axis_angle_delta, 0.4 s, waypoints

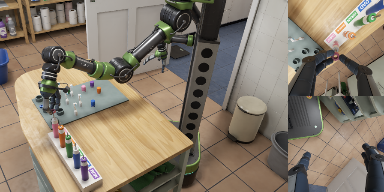R 185 -219 760, 36 0 -93, 93 0 36, 126, tips 0 -75 146, 12 74 147, -12 74 147. L 557 688 1021, 0 0 -100, 9 100 0, 12, tips 0 16 146, 12 -12 146, -12 -13 146. Base. Camera 103 1579 1806, 6 -80 -59, -99 -12 6

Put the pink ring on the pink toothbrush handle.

right rotation: 0.78 -0.63 0.02 0.1; index: 0.0 0.0 0.0; middle: 0.0 0.0 0.0
left position: 0.0 -0.1 -0.8; rotation: 0.99 -0.11 0.00 2.6; gripper: 0.0; thumb: 0.0 -0.6 -0.2; index: 0.0 0.4 -0.1; middle: 0.0 0.4 -0.1
base: 0.0 0.0 0.0
